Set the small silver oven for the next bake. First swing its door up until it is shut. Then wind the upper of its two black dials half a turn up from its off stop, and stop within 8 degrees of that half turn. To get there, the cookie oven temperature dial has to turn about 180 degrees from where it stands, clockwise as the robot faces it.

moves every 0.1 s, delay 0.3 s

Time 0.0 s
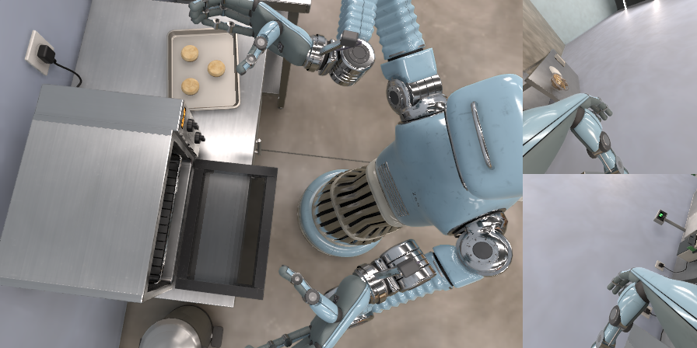C578 R478639339423483439439493579108t516523626i525655627m507655627r489656622l472656603e556661405 L498646226410488542542500591108t516477626i525345627m506345627r489344622l472344603e545722217

hold
L497505500499499500500
L492514501498499499500
L485527503496498498500
L478541504493496497500e523534497
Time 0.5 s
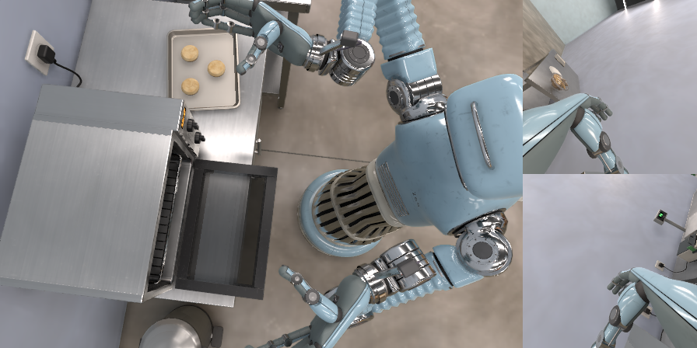C578 R478639339423483439439493579108t516523626i525655627m507655627r489656622l472656603e556661405 L498646226410488542542501591108t516477626i525345627m506345627r489344622l472344603e545722217

L477550505492495496500e529537496
L479553506492495495500e529534499
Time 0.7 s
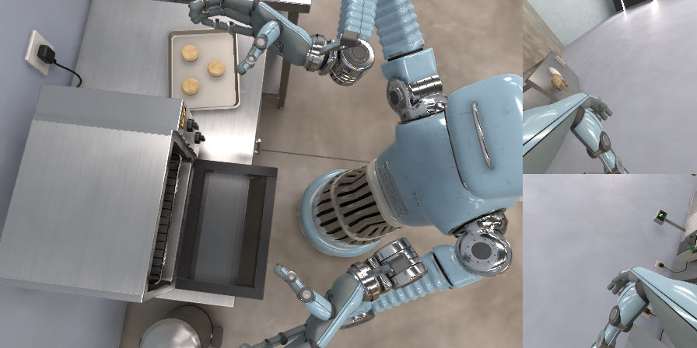C578 R478639339423483439439493579108t516523626i525655627m507655627r489656622l472656603e556661405 L495650226409489541541502591108t516477626i525345627m506345627r489344622l472344603e547726217

L483555507492496494500e529531500
R501500500 L487557508492496493500e530528500
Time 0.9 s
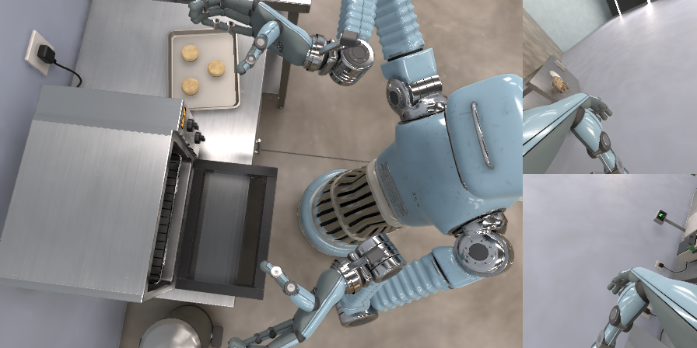C578 R478639339423483439439493579108t516523626i525655627m507655627r489656622l472656603e556662405 L490661227408495538538507592108t516477626i525345627m506345627r489344622l472344603e552733216

L492557508493496493500e530526501
L497558509493497493500e531524502
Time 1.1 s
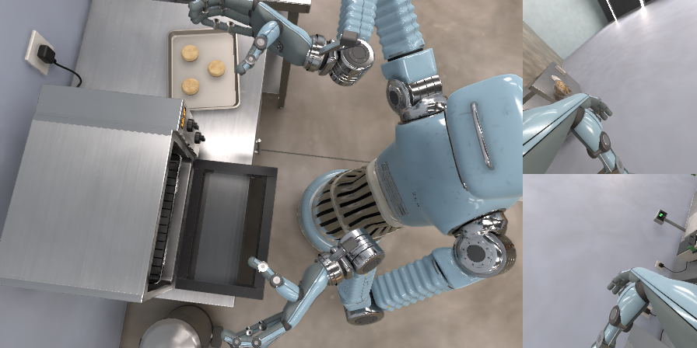C578 R478639339423483439439493579108t516523626i525655627m507655627r489656622l472656603e556661405 L485673229406501534534511593108t516477626i525345627m506345627r489344622l472344603e558741216

L503558510493498493500e532522502
L509557510494498492500e533520501
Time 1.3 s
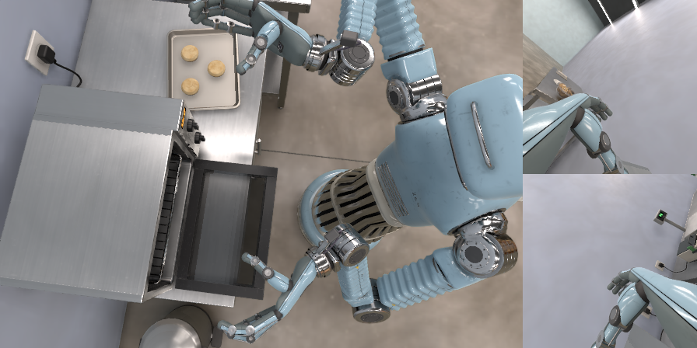C578 R478639339423483439439493579108t516523626i525655627m507655627r489656622l472656603e556661405 L482686230405507531532515594108t516477626i525345627m506345627r489344622l472344603e565748216

L514557510495499492500e535518501
L519555511495500492500e537516501
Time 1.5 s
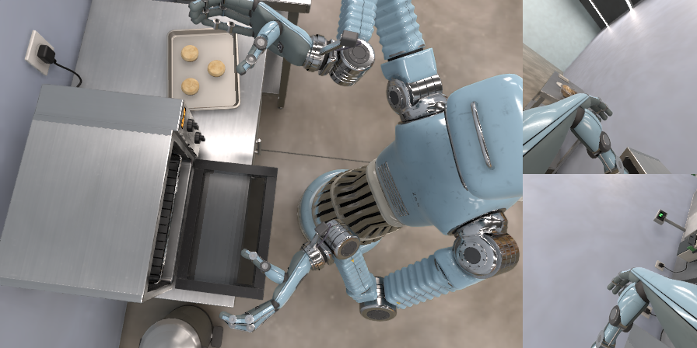C578 R478639339423483439439493579108t516523626i525655627m507655627r489656622l472656603e556661405 L482700232405514528530519593108t516477626i525345627m506345627r489344622l472344603e572753216

L524553511496500491500e539514501
L528551510497501491500e540512500
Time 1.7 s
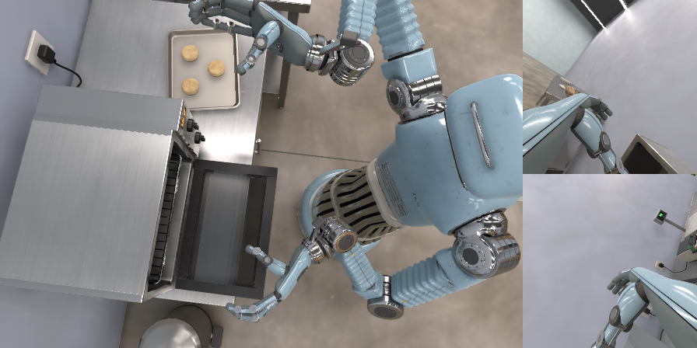C578 R478639339423483439439493579108t516523626i525655627m507655627r489656622l472656603e556661405 L485713235406521526530522593108t516477626i525345627m506345627r489344622l472344603e580758217

L531550511497502492500e542509498
L534548511497503492500e543506497
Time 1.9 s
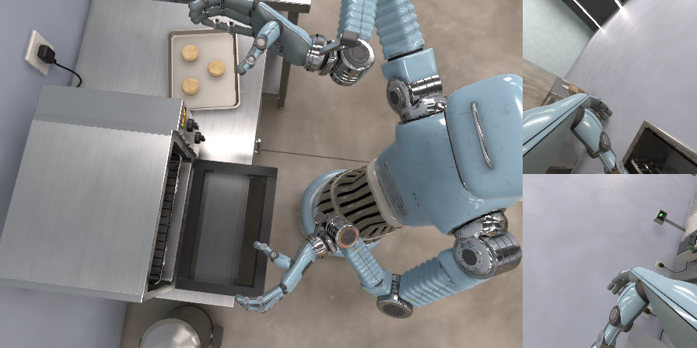C578 R478639339423483439439493579108t516523626i525655627m507655627r489656622l472656603e556661405 L490726237407527524531524592108t516477626i525345627m506345627r489344622l472344603e588761217

L536546511498503491500e544502496
L538545511499504491500e543498495
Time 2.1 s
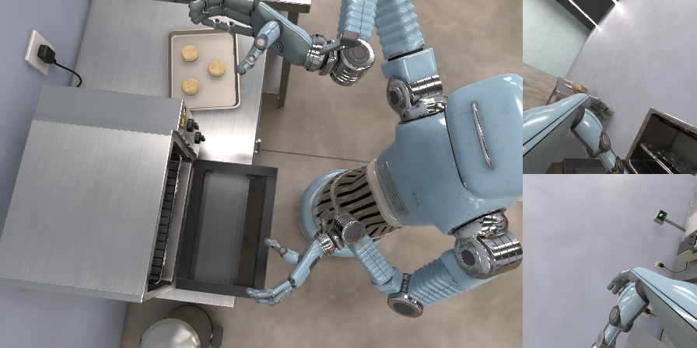C578 R478639339423483439439493579108t516523626i525655627m507655627r489656622l472656603e556661405 L496738239409534524533524591108t516477626i525345627m506345627r489344622l472344603e597764217

L538545511500505490500e542495492
L537545510500507489500e539492491
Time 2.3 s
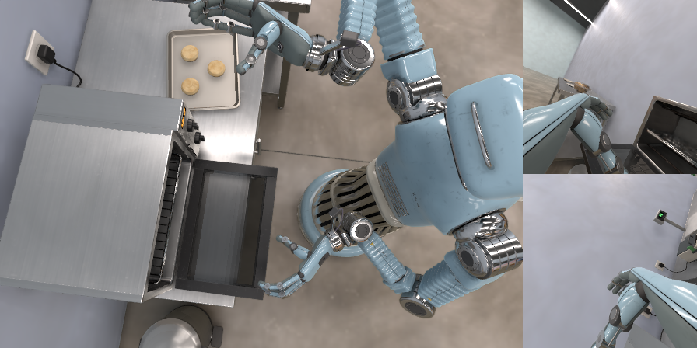C578 R478639339423483439439493579108t516523626i525655627m507655627r489656622l472656603e556661405 L506751243413542526538523590108t516477626i525345627m506345627r489344622l472344603e612766216

L531545510501508489500e532489488
L523547510502510487500e521487485
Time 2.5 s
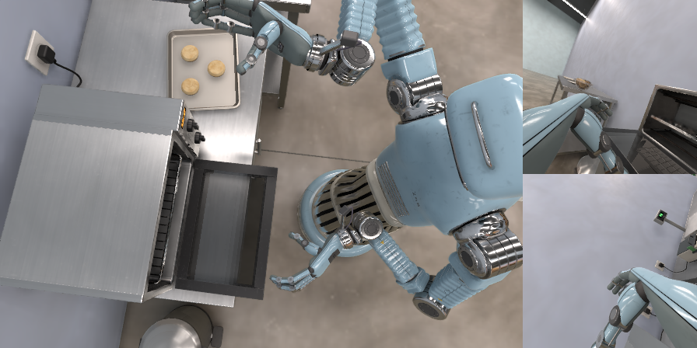C578 R478639339423483439439493579108t516523626i525655627m507655627r489656622l472656603e556661405 L515762245417548529543521588108t516477626i525345627m506345627r489344622l472344603e622765215

L510539507502510488500e508490485
L498525503501507491500e496495489
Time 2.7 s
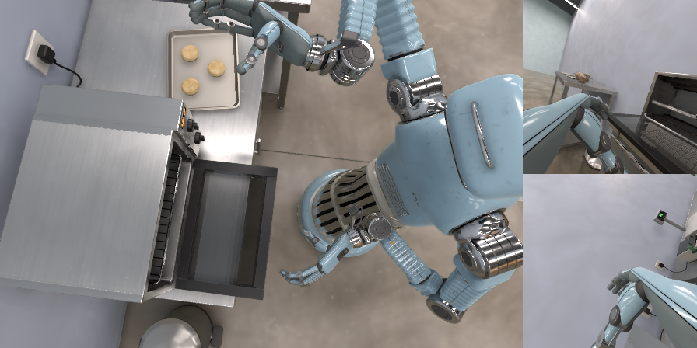C578 R478639339423483439439493579108t516523626i525655627m507655627r489656622l472656603e556661405 L521770247422553532548518586108t516477626i525345627m506345627r489344622l472344603e626764213

L494512501501504495500
hold
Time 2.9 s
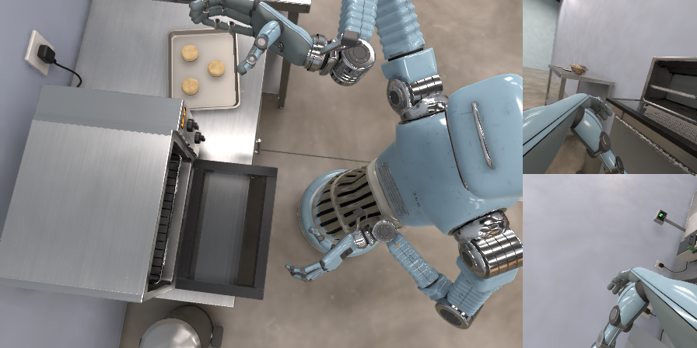C578 R478639339423483439439493579108t516523626i525655627m507655627r489656622l472656603e556661405 L526780250430560539556512582108t516477626i525345627m506345627r489344622l472344603e631761210

L500500500
hold
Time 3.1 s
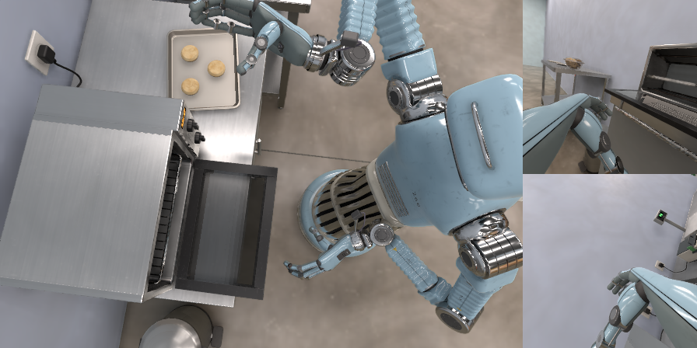C578 R478639339423483439439493579108t516523626i525655627m507655627r489656622l472656603e556661405 L525785250435563543560508580108t516477626i525345627m506345627r489344622l472344603e630760208

hold
L496503500
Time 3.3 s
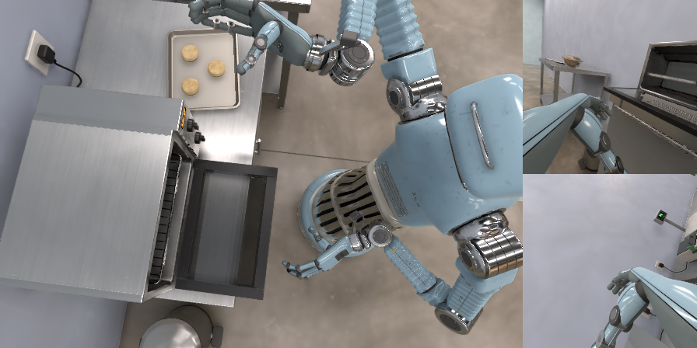C578 R478639339423483439439493579108t516523626i525655627m507655627r489656622l472656603e556661405 L525785250436563544561507579108t516477626i525345627m506345627r489344622l472344603e630759207

L491508501
L484515502
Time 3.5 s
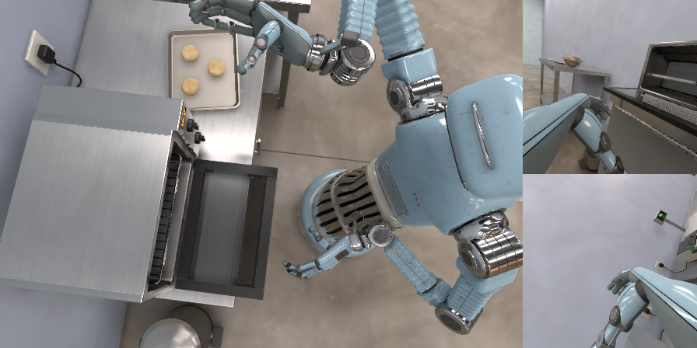C578 R478639339423483439439493579108t516523626i525655627m507655627r489656622l472656603e556661405 L525785250436563543561507579108t516477626i525345627m506345627r489344622l472344603e630760207

L477522502
L473524503e476508508
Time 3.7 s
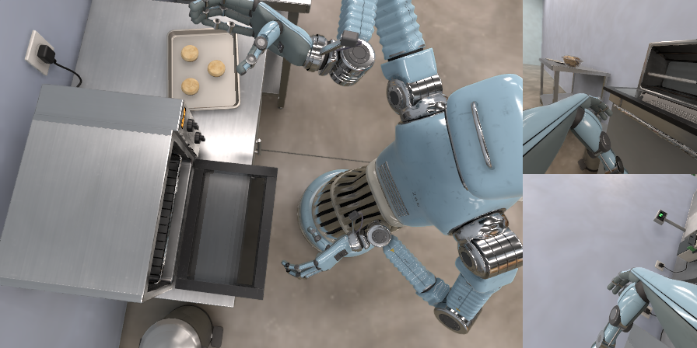C578 R478639339423483439439493579108t516523626i525655627m507655627r489656622l472656603e556661405 L523786251436563543561507579108t516477626i525345627m506345627r489344622l472344603e629760208

L473523503499500499500
L473517502
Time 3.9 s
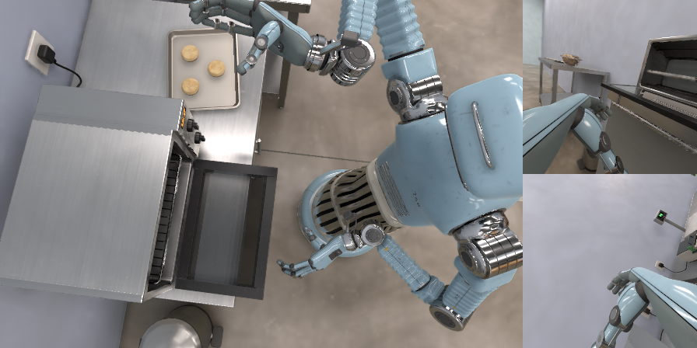C578 R478639339423483439439493579108t516523626i525655627m507655627r489656622l472656603e556661404 L519790251436563544561507579108t516477626i525345627m506345627r489344622l472344603e627761209

L473509502
L481495502
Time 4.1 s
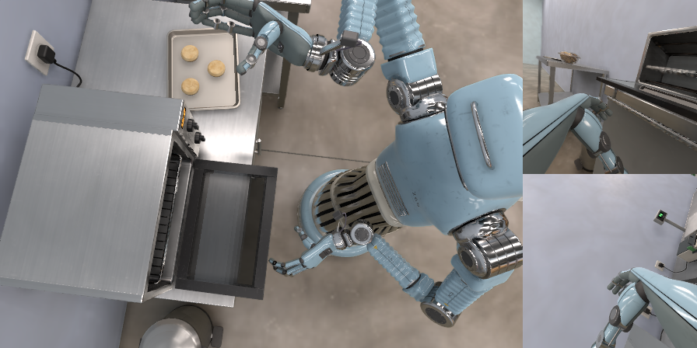C578 R478639339423483439439493579108t516523626i525655627m507655627r489656622l472656603e556661404 L513796252436563543561508579108t516477626i525345627m506345627r489344622l472344603e621763211

L492482500e491498496
L499471499e495496492
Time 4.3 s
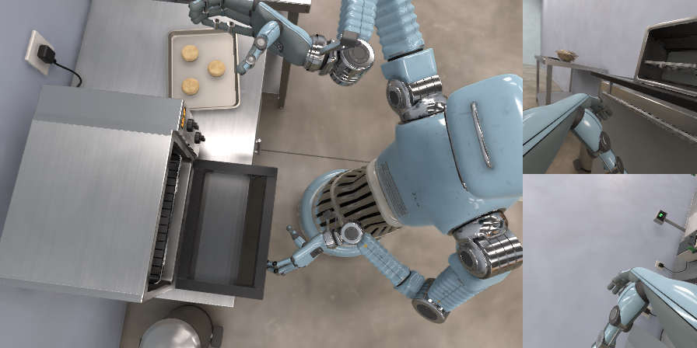C578 R478639339422483439439493579108t516523626i525655627m507655627r489656622l472656603e556661404 L507799253436564543561508579108t516477626i525345627m506345627r489344622l472344603e616765213

L501463500499500500500e495496493
L498457501e491496494
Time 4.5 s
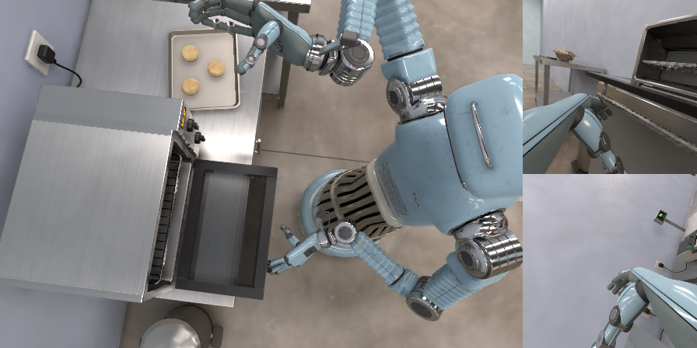C578 R478639339422483439439493579108t516523626i525655627m507655627r489656622l472656603e556661404 L503797253436564543561507579108t516477626i525345627m506345627r489344622l472344603e612765215

L494452501499500499500e484496495
L490450501498501499500e476496497
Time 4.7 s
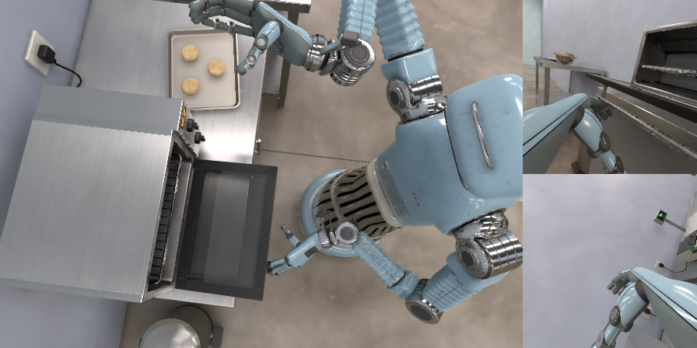C578 R478639339423483439439493579108t516523626i525655627m507655627r489656622l472656603e556661404 L503790253436564543561507579108t516477626i524345628m506345627r489344622l472344603e611764213

L485450502498501499500i502499500e468496500
L478453503e460494504
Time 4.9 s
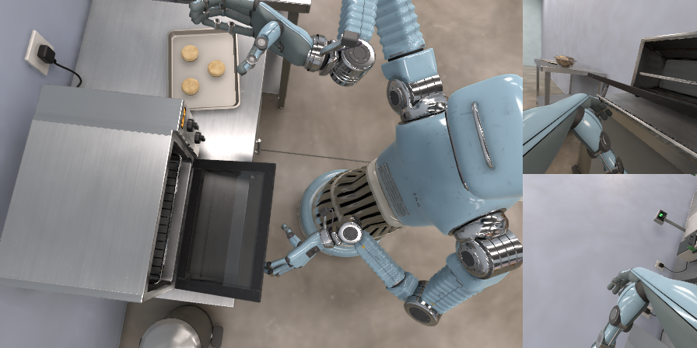C578 R478639339423483439439493579108t516523626i525655627m507655627r489656622l472656603e556661404 L503781253436565542560507579108t516477626i524345628m506345627r489344622l472344603e610764212

L470457504499500500500e455491507
L464462505498500500500e453488510
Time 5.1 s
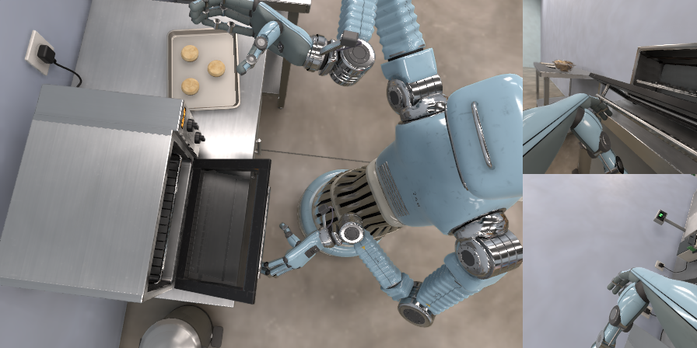C578 R478639339423483439439493579108t516523626i525655627m507655627r489656622l472656603e556661404 L501770253437566542561508579108t516477626i524345628m506345627r489344622l472344603e605763211

L460467505498501499500e453486511
L458472505i500500499e455483512
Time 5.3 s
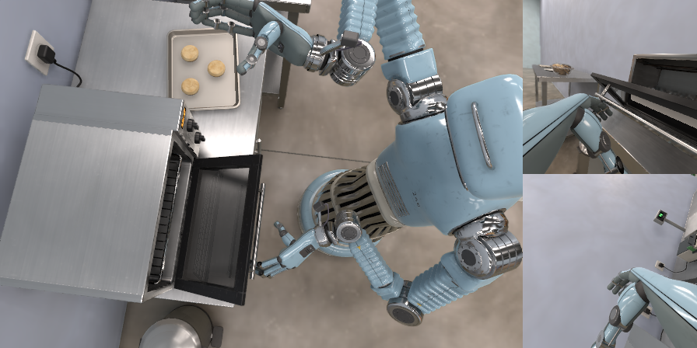C578 R478639339423483439439493579108t516523626i525655627m507655627r489656622l472656603e556661404 L495760254437566541561508579108t516477626i525345628m506345627r489344622l472344603e596762212

L456476505499500500500e459481512
L457479505499500500500e463480513
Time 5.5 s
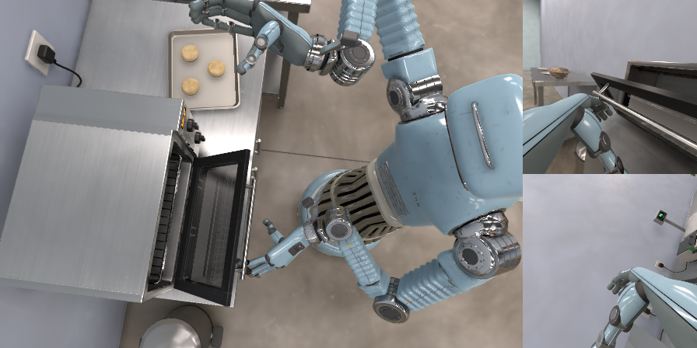C578 R478639339422483439439493579108t516523626i525655627m507655627r489656622l472656603e556661405 L486752255438567541561508579108t516477626i525344628m506345627r489344622l472344603e585759215

L460483505499500500500e468481512
L466484504499500500500
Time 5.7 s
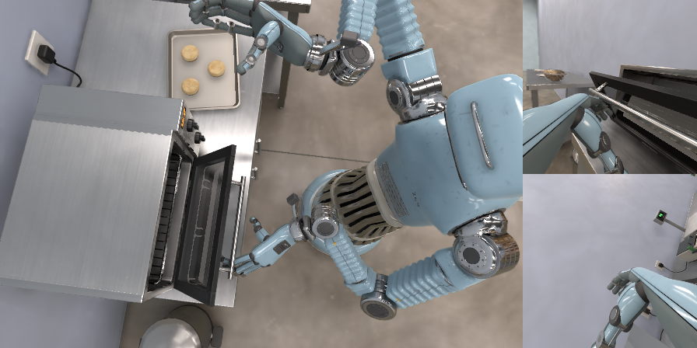C578 R478639339422483439439493579108t516523626i525655627m507655627r489656622l472656603e556661404 L477746256439568540561508579108t516477626i525345627m506345627r489344622l472344603e575756217

L472482503499500500500
L478483502499500500500i500500501
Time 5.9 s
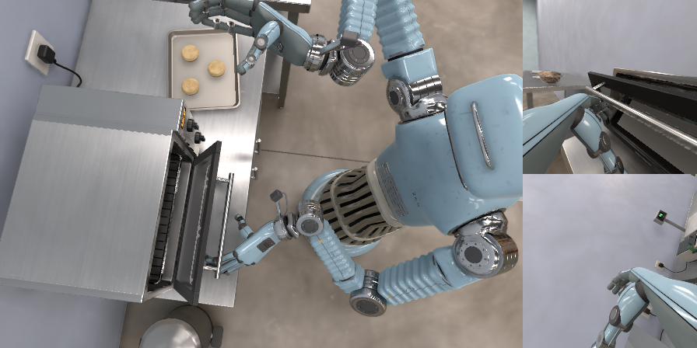C578 R478639339422483439439493579108t516523626i525655627m507655627r489656622l472656603e556661404 L467742257439568540561508579108t516477626i525345627m506345627r489344622l472344603e567751220

L481485501
L484489502e487486503
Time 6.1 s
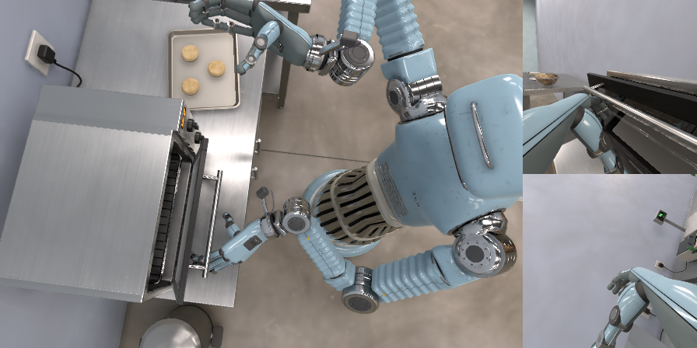C578 R478639339422483439439493579108t516523626i525655627m507655627r489656622l472656603e556661404 L460738259440569540561509579108t516477626i525345627m506345627r489344622l472344603e560747223

L488493501e489486499
L493496500499499500500e493491498
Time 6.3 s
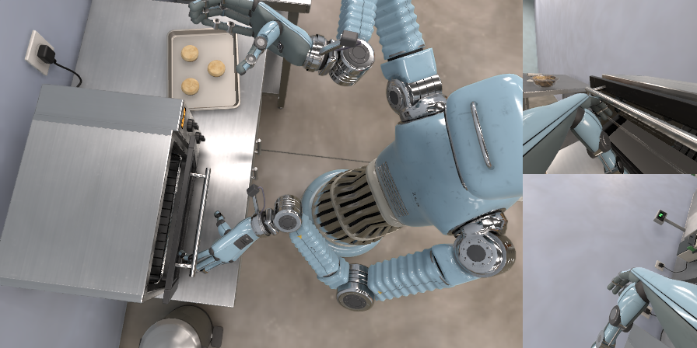C578 R478639339423483439439493579108t516523626i525655627m507655627r489656622l472656603e556661404 L454734259440569539561509578108t516477626i525344627m506345627r489344622l472344603e554742226

hold
L500499500500500500500
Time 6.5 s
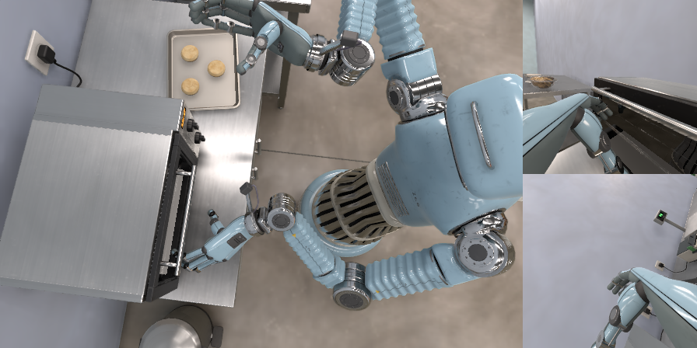C578 R478639339423483439439493579108t516523626i525655627m507655627r489656622l472656603e556661404 L451732260440569539561509578108t516477626i525344628m506345627r489344622l472344603e553740226

hold
Rt500501500i500499500m500499500r500499500l500499501
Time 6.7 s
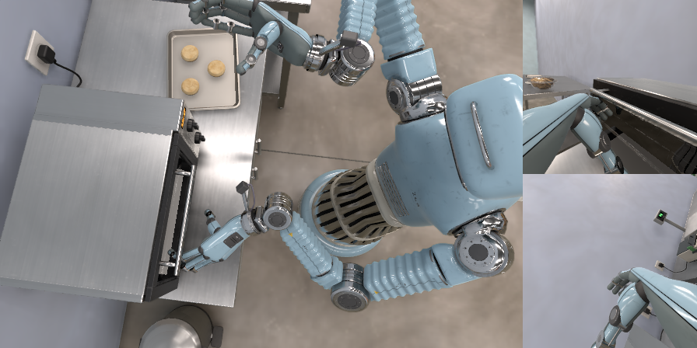C578 R478639339423483439439493579108t516523626i525655627m507655627r489656622l472656603e556661404 L450732260439570538561509579108t516477626i525345628m506345627r489344622l472344603e551738226

R499501500497499499500t500508502i500488500m500488500r500488500l501493503 L504500499
R498502500493497497500t500510502l500491503 L509500498
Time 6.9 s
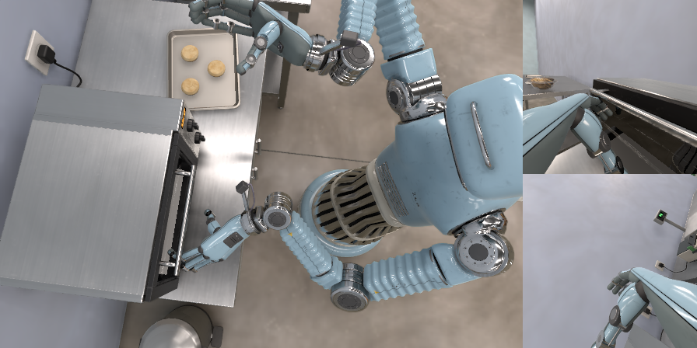C578 R478639339423483439439493579108t516523626i525655627m507655627r489656622l472656603e556661404 L450732260440570539561509579108t516477626i525345628m506345627r489344622l472344603e551738226

R496505499487494493500t500511500i500488500m500488500r500488500l500488501 L517500496
R493509498481491489500t500511499i500488500m500488500r500488500l500489500 L525500493
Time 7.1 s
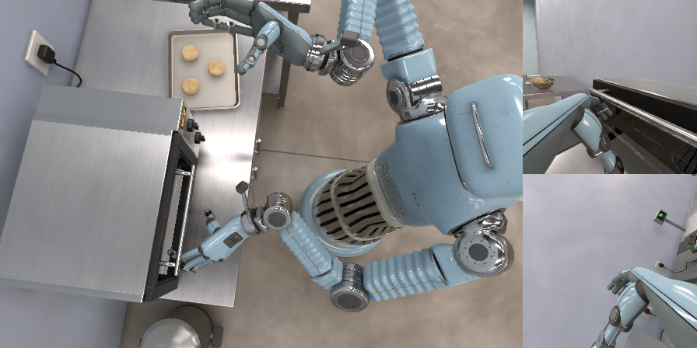C578 R478639339423482439439494579108t516524626i525654627m507654627r489655622l472655604e556661404 L450732260440570539561509579108t516477626i525345628m506345627r489344622l472344603e551738226

R492513498477490488500t500511499i500488500m500488500r500488500l500489499 L531500489
R492515498475491486500i500489500m500489500r500489500l500490500 L534500484e520510480
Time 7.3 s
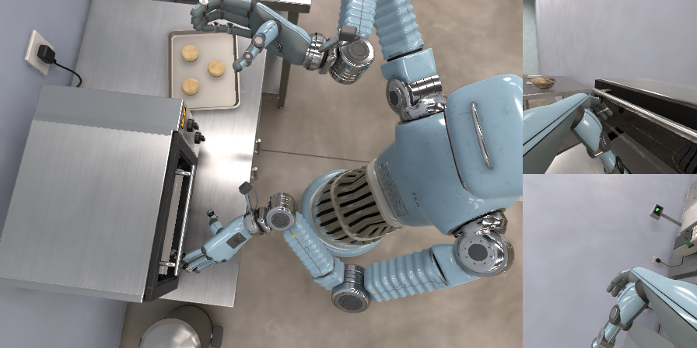C578 R477640339424481438437502577097t516531628i525644627m506644627r489645622l473647607e555662405 L453732259439570538561509579108t516477626i525345628m506345627r489344622l472344603e552739225

R492517497475493485500t500507499i500495500m500495500r500495500l500496500 L534500478e523509476
R493519496476494484500t500505500i500497500m500497500r500497500l500497500 L532500472e526508474
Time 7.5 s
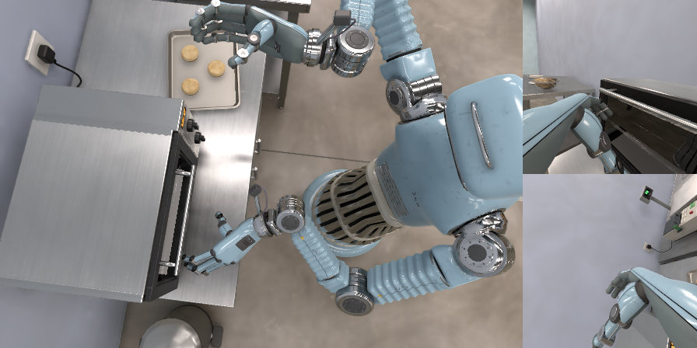C578 R475642339427477436432520571085t516535629i525637627m506637627r489637622l473639607e555665406 L459732257439570538561510579108t516477626i525345628m506345627r489344622l472344603e555741223

R494523496477495483500t500505500 L528500467e528506473
R494525496477497483500t500505500 L524500465e528503473
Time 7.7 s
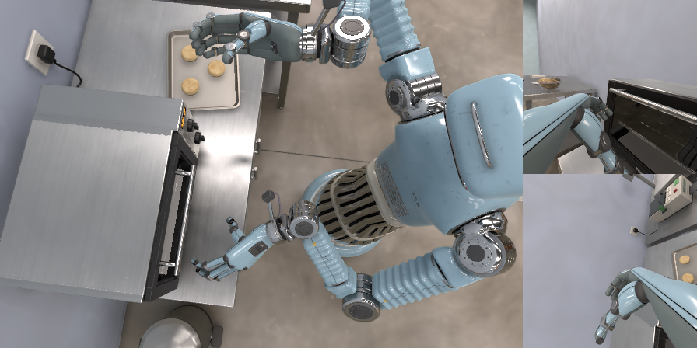C578 R473646338428471437432546557069t516544628i525629627m506630627r489630622l473633606e554669407 L469732252439569538561510579108t516477626i525345628m506345627r489344622l472344603e562744216

R495528495477499482500t500502500i500498500m500499500 L518500466e527501475
R496531494477501481500t500505500i500495500m500497500 L513500467e524499478
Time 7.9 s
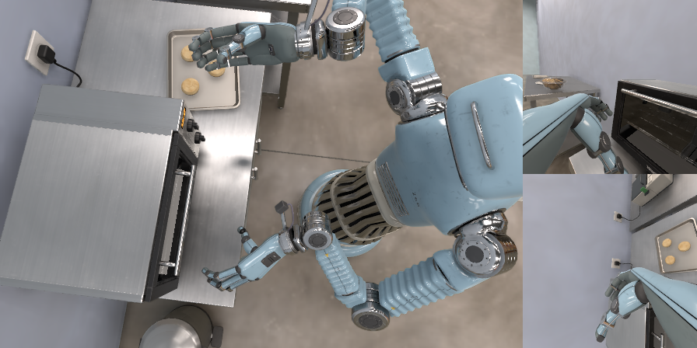C578 R472650337427469439435559547067t516545628i525629627m506629627r489630622l473632606e553670407 L473732246439569539561510579108t516477626i525345628m506345627r489344622l472344603e565745213

R497535494478503481500t500501500i500499500m500499500 L508499473
R498538494479504482500i500501500 L505500481
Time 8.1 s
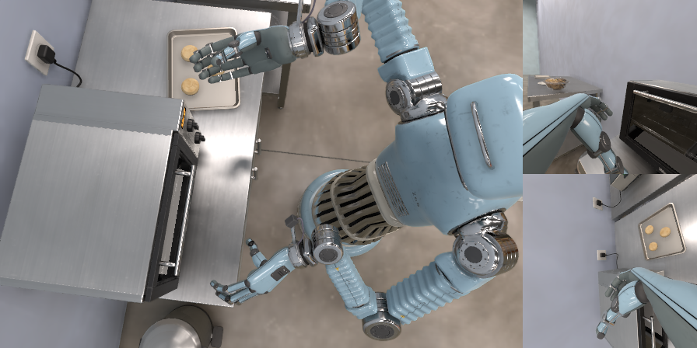C578 R470656337424468443443575534063t516549628i525629627m506629627r489629622l473631606e553672408 L478732239439570539561510579108t516477626i525345628m506345627r489344622l472344603e571746207

R498542494480505482500m500501500 L502500490
R499546493480507482500
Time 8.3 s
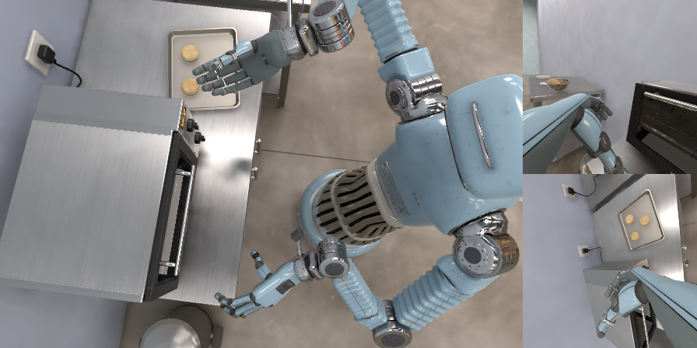C578 R469663335419470450456588519059t516551628i525626627m506627627r489629622l473631606e552673408 L481732232440570539561509579108t516477626i525345628m506345627r489344622l472344603e577746202

R500548493481508483500
R500550493482509484500e500505501
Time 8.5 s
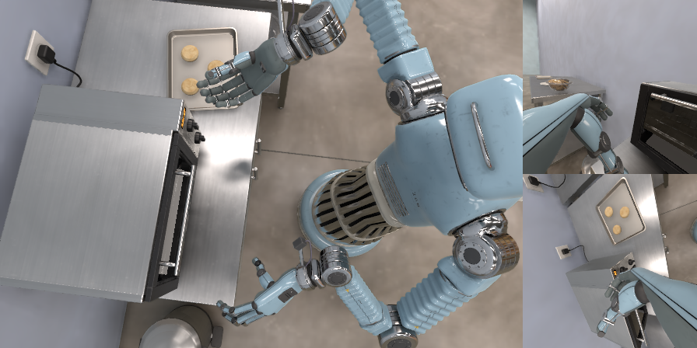C578 R468673334413474458469595505060t516551628i525627627m506627627r489629622l473631606e552674408 L482732228440570539561509579108t516477626i525345628m506345627r489344622l472344603e580746199

R500551492482510486500
R500551492482511488500
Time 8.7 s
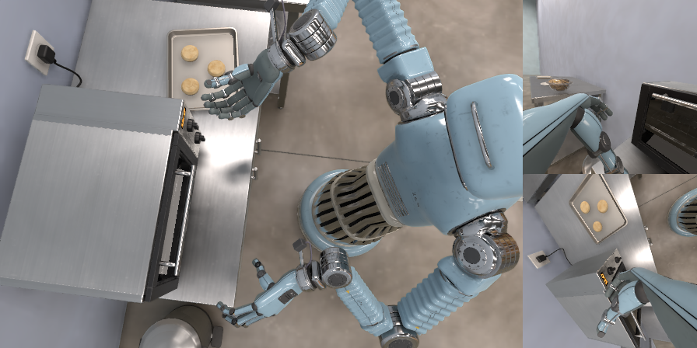C578 R468683333408480467482598491061t516551628i525627627m506628627r489629622l473631606e551676408 L481732228440570539561509579108t516477626i525345628m506345627r489344622l472344603e581746198

R499551493482511490500
R498550493481512491500
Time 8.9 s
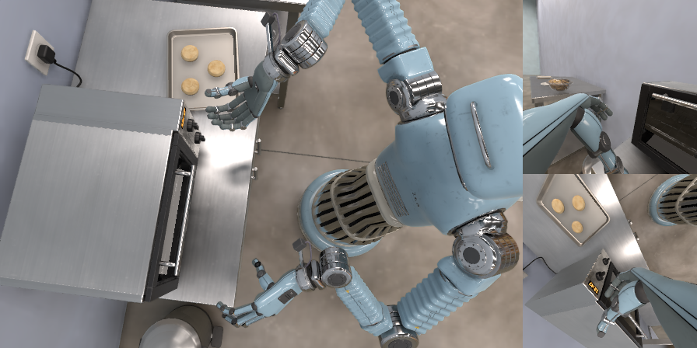C578 R467695332404487476492597478061t516550628i525627627m506628627r489629622l473631606e551677409 L481732228440570538561509579108t516477626i525345628m506345627r489344622l472344603e580746199

R495546493480512494500
R491539494478512497500
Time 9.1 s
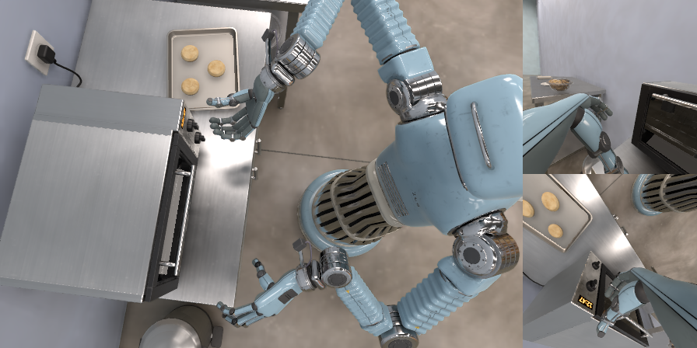C578 R467707331401492487497594465061t516550628i525627627m506628627r489629622l473631606e551679409 L481732228440570538561509579108t516477626i525345628m506345627r489344622l472344603e580746199

R490528497480511498500
R491514499486508500500
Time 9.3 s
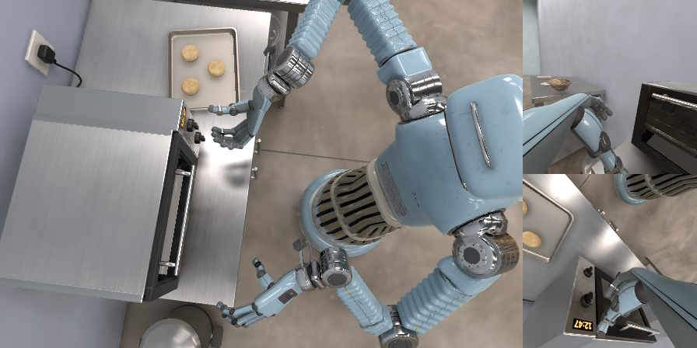C578 R466718330400497497499587451061t516550628i525627627m506628627r489629622l473631606e549687409 L481732228440570538561509579108t516477626i525345628m506345627r489344622l472344603e580746199

R494504500492504501500
hold
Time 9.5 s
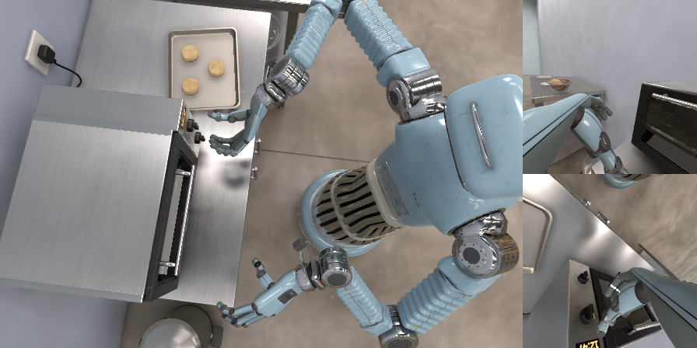C578 R464727329400500507495578437061t516550628i525627627m506628627r489629622l473631606e549699409 L481732228440570538561509579108t516477626i525345628m506345627r489344622l472344603e580746199

R499500500
hold
